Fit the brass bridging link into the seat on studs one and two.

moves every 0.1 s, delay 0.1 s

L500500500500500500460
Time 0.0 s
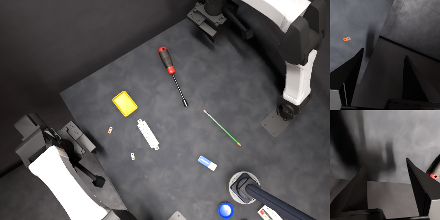C578 R541712358499600498428498430075 L437714255501600501429502429075

L505500504502494499460
L512500510505484497464
L520501514507472493500
L526503517508462490500
L530502518509456488500
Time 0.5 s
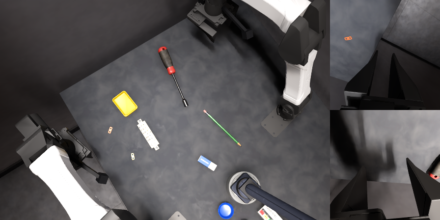C578 R541712358499600498428498430075 L440716256505600502438505422026

L530500520509453488500
L529499520510452488500
L528500520509452487500
L527502520509452487500
L526503520509452487500
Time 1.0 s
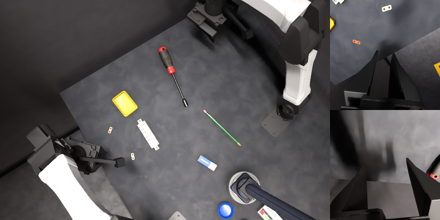C578 R541712358499600498428498430075 L451719259517598511483514402026

L527504520509454487500
L528504521509456487500
L527505520509459488500
L525506518508462489500
L521507514507468491500
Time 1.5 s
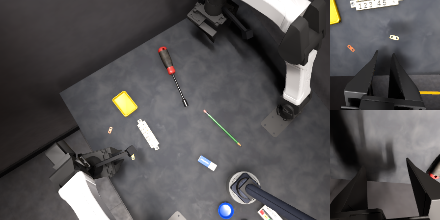C578 R541712358499600498428498430075 L464724261524594524533515407026

L518506509505476493500
L512504507505483495500
hold
hold
hold
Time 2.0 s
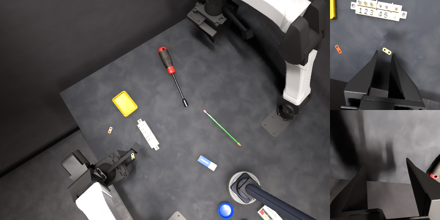C578 R541712358499600498428498430075 L470728261525592530555512417026

L500497507
L498507505501497501500
L495519505498496502500
L495527506497496501500
L496533505496496501500
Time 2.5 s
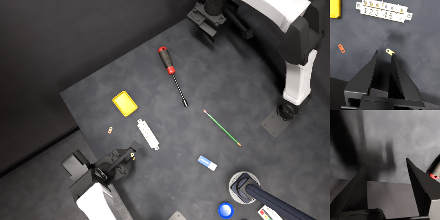C578 R541712358499600498428498430075 L469729262523592533557514419026

L498534502495496500500
L500529499495497500500
L500520499496497500500
L500514499
hold
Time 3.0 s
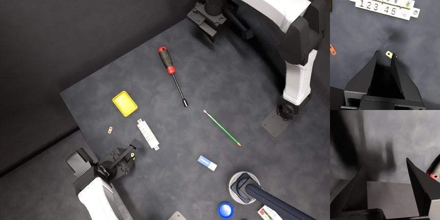C578 R541712358499600498428498430075 L468736263523593530559511420026

hold
L504507499500502499500
L507505500502505498500
L508506500502506497500
L509507500503507497500
L509507500502506497500
L507505500502505498500
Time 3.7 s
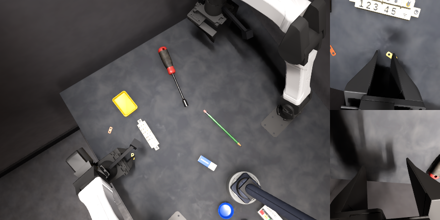C578 R541712358499600498428498430075 L469737263524592530558511419026

hold
hold
hold
L505505500501504499500
L506505500502505499500
L506505500502506500500
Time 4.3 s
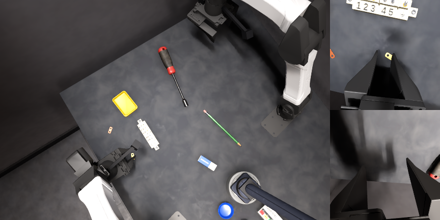C578 R541712358499600498428498430075 L469737263525592530556512418026

hold
hold
L506506500501503498500
L506508499500502497500
L506510498499502497500
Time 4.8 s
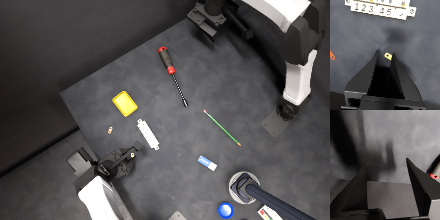C578 R541712358499600498428498430075 L469737263525592531553513416026

L506511498498502496500
L506510498
hold
hold
hold
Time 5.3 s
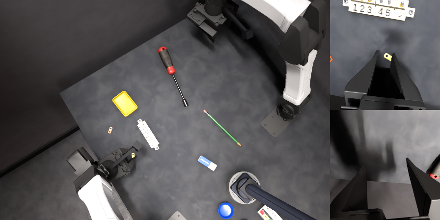C578 R541712358499600498428498430075 L470738263527591530553512416026

L494514495497496501500
L486518492495491502500
L484514490496492501500
L483508489498496499500
L479507486498499500500
L477506485498502500500
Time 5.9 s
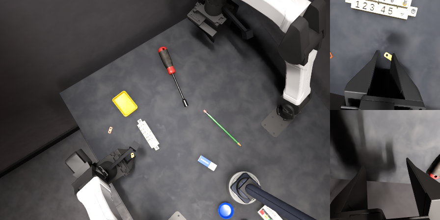C578 R541712358499600498428498430075 L468738262527591532558511419026

L474506484
L472507483
L473507482
L474507481497503500500
L473506481
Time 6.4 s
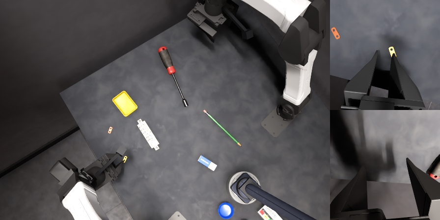C578 R541712358499600498428498430075 L459738259527590533559511420026

L470506481497502502500
L470506483497501503500
L473506487
L479506490
hold
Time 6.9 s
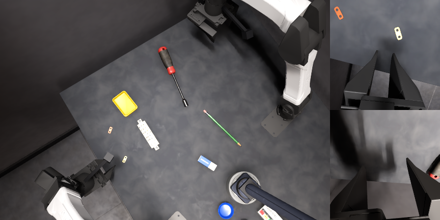C578 R541712358499600498428498430075 L451738254529590533560510421026

hold
L490506495498501503500
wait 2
L500500497497500502500
L509493499496499501500
L511491506497498504500
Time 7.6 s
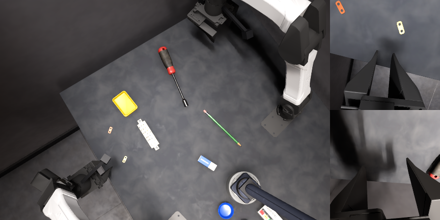C578 R541712358499600498428498430075 L450738254529590533559510420026

L512490512498497507500
L515491515499497508500
L515494516499497508500
L514499515499497507500
L513503513499498506500
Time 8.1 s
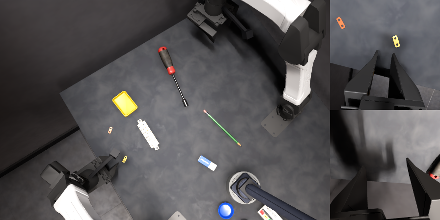C578 R541712358499600498428498430075 L455736257526591532558511420026

L512510508497498504500
L510515503496499501500
L505514500
hold
hold
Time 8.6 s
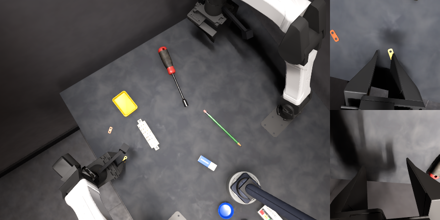C578 R541712358499600498428498430075 L461738260525592529558510419026

hold
L504505501500501499500
L507503502503504498500
L508502503
L509501503504505498500
hold
L507502502
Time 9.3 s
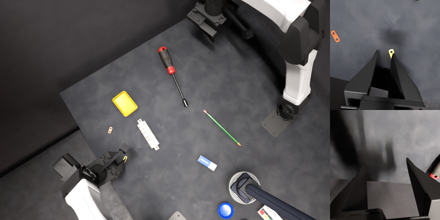C578 R541712358499600498428498430075 L461738261525592531557512419026

hold
hold
L506503500502503499500
L505504500502504499500
L506504499502505500500
L505504499502505500500
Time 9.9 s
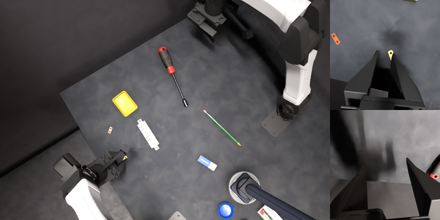C578 R541712358499600498428498430075 L462737261525592531555513418026

hold
hold
L505505499501503499500
L505507499501503498500
L506508499500502498500
L506508499500502497500
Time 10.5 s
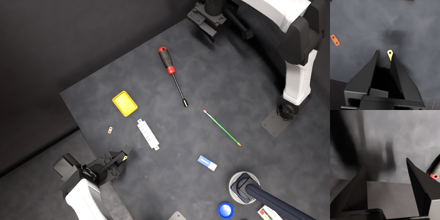C578 R541712358499600498428498430075 L462738260525592531553514416026

L506508499
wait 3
L492508496498501503500
L481510493496501506500
L479512487494500506500
L480513483491500505500
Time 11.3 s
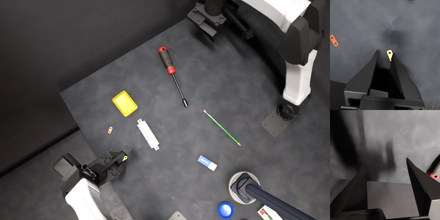C578 R541712358499600498428498430075 L461738260526592531553513416026

L478513480
L476513479490500505500
L477513479491500504500
L476513478491500503500
L477513478491500502500
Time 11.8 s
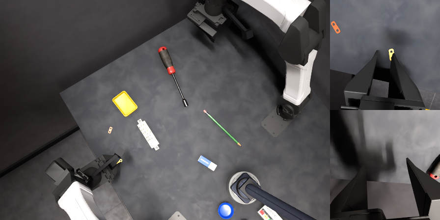C578 R541712358499600498428498430075 L456738257523593529555512418026

L479513478491500501500
L480512477
L481512478492500501500
L484511480
L487510484494501500500
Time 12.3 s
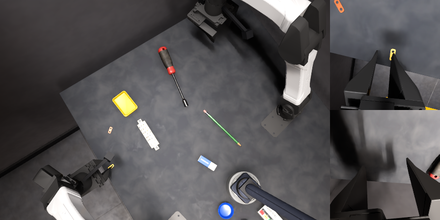C578 R541712358499600498428498430075 L449738253523593528558511419026

L491510487
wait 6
L496507493496501500500
L495505495498500500500
L494505494
L493505493498499500500
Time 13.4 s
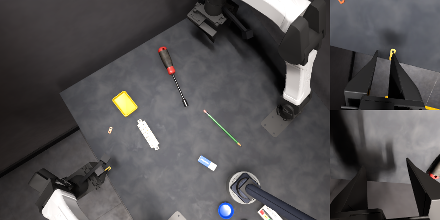C578 R541712358499600498428498430075 L447738252523593528558510419026

L492505493
L493505494498499500500
hold
hold
L496505496
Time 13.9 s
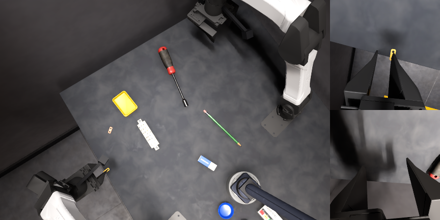C578 R541712358499600498428498430075 L446738251523593529560510421026

L496505496
hold
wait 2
L496504496
hold
L495504495
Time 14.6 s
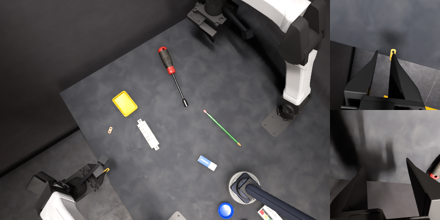C578 R541712358499600498428498430075 L445738250523593529560510421026

L495505496498500500500
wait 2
L496504497
L496503497
L498496499499500501500
L499487501498500502495
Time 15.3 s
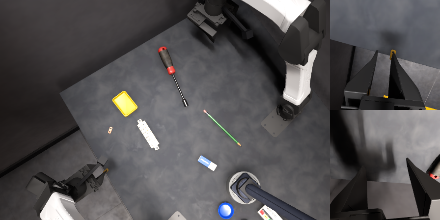C578 R541712358499600498428498430075 L445738250523593529561510421026

L500484500497499501500
L500484497494498501500
L497491492492495499500
L497499487490494497500
L499504488489495496500
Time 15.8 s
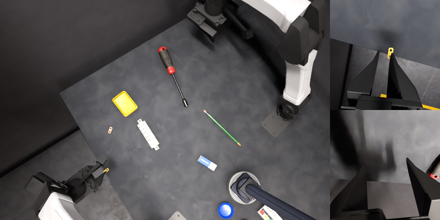C578 R541712358499600498428498430075 L446737249524594525562505422021

L501506492490496496500
L501507495491498497500
L501507498
L500506498494498498500
hold
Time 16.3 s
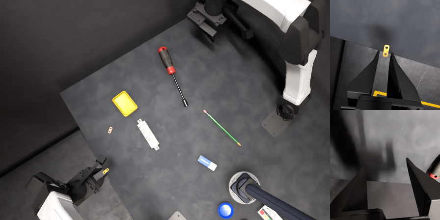C578 R541712358499600498428498430075 L447738247526595519564498423021

hold
L499504499496499498494
L500505499
L501506499496500497500
L501507499
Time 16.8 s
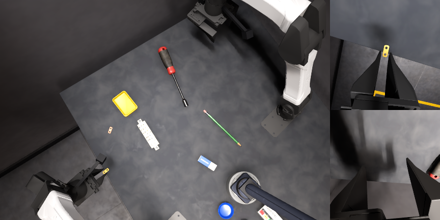C578 R541712358499600498428498430075 L447739247527595518565496424015

hold
hold
L500505499497500498495
hold
hold
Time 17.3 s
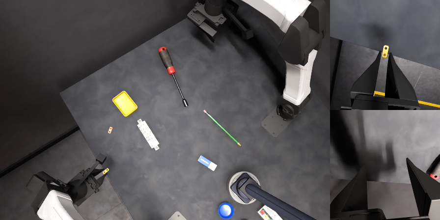C578 R541712358499600498428498430075 L447739247528594517564495424010

hold
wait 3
L499504500497500499503
hold
L500505500497500499495
hold
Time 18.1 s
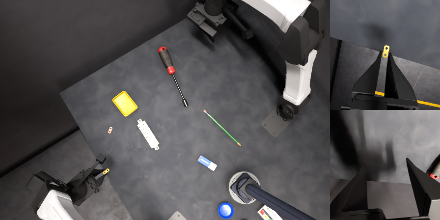C578 R541712358499600498428498430075 L447739247528594517564495424013

hold
hold
hold
L500494500498500500497
L501485500499502501506
L506482501499511500500
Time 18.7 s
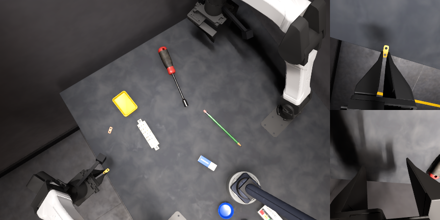C578 R541712358499600498428498430075 L447739247528594517564495424008

L511482503499521499500
L517480510500534500500
L523481517501543501500
L528485521501548500500
L530489523500550500500
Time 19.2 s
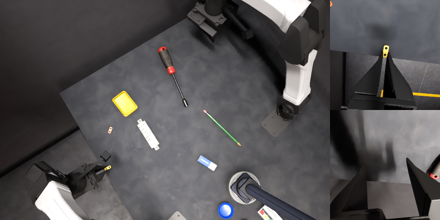C578 R541712358499600498428498430075 L450733251530595512547497412008

L530491524500550499500
L529493525500550500500
L528494526500550500500
L527495525499550500500
L527498525498550500500
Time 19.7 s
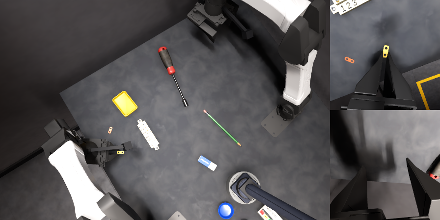C578 R541712358499600498428498430075 L461729264530595499491502400008

L526500525498549501500
L526502525498549501500
L525503524498547501500
L522505522498542501500
L517508518498536501500
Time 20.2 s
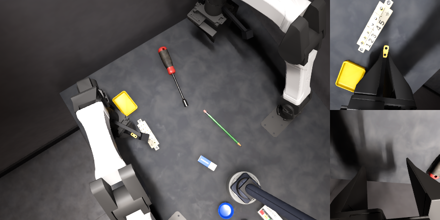C578 R541712358499600498428498430075 L472728278523597488439505421008

L512510513498528501500
L507512509497521502500
L503510504497514501500
L499508500
hold
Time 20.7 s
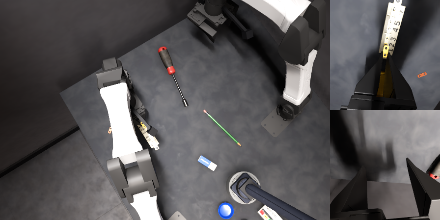C578 R541712358499600498428498430075 L478730286517597484417505444008

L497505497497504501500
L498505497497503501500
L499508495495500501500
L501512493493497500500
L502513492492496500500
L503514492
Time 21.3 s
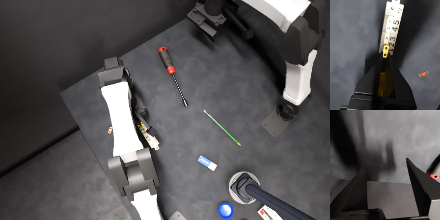C578 R541712358499600498428498430075 L478730286516597483415505447008

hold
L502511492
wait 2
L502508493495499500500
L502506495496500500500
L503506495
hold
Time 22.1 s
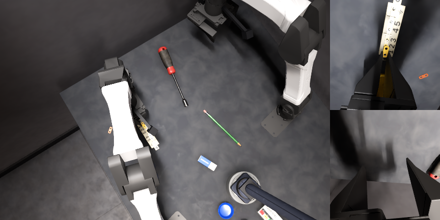C578 R541712358499600498428498430075 L478731286517597482417504445009

L503506495
hold
hold
L503506495496499500500
L503506496496498501500
L503506496495497501500
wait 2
L503508495495497501500
L503509495494497501500
L504510495494497500500
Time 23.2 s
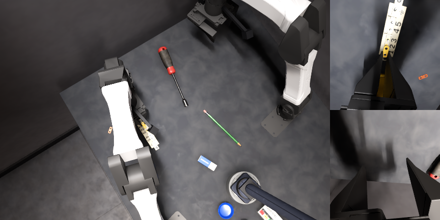C578 R541712358499600498428498430075 L479731286517597482418503443009

L503511495
L503512494
L503513494494499500500
hold
hold
L502510494495502499500
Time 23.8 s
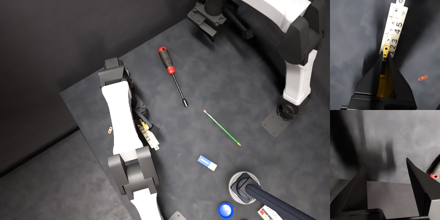C578 R541712358499600498428498430075 L479732286517597481419503442009

L501508494496504499500
L500507494496505499500
hold
L500507494
L500507494496504499500
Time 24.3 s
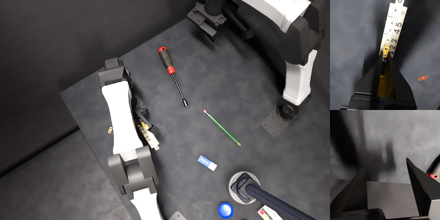C578 R541712358499600498428498430075 L479732286517597481418503443009

hold
hold
L500509496
L499511498497502500500
L498512499
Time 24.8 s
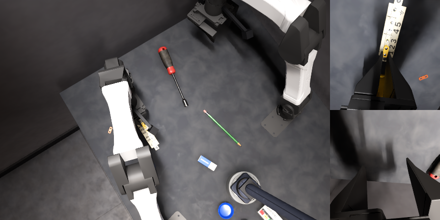C578 R541712358499600498428498430075 L479732285517597481417503444009

L497512500
L497512500
L497512501
L498512500
hold
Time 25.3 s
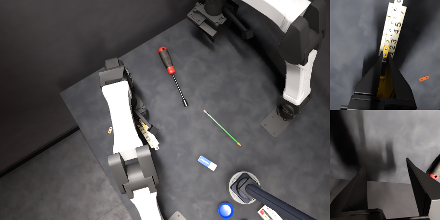C578 R541712358499600498428498430075 L479733285517597480417503444009

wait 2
L497511500
L497513500
L497515500
L497516501498502500500
L498517500
hold
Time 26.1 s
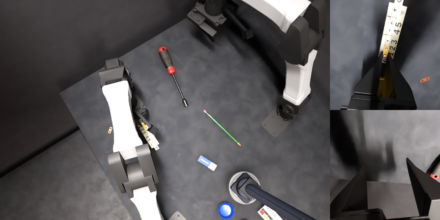C578 R541712358499600498428498430075 L479734285517596480417503444009

hold
L498513500
hold
hold
L498513500498502500511
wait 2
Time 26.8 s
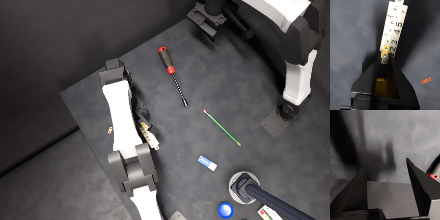C578 R541712358499600498428498430075 L479735286518596479417503444020

hold
L497503501501501502506
L496487503505499505500
L496473503509499508540
L497458500512498510540
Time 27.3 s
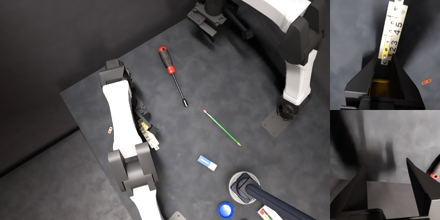C578 R541712358499600498428498430075 L479735285518596479417503444026

L498447498515499511528
L500443496516499511500
L501452494514499510500
L502465491510499508500
L502479491
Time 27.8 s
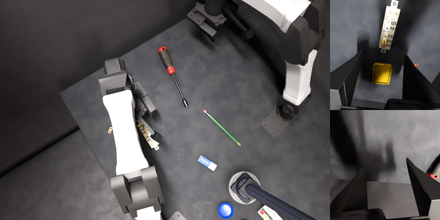C578 R541712358499600498428498430075 L478719283509599493417504444075

hold
hold
hold
hold
hold
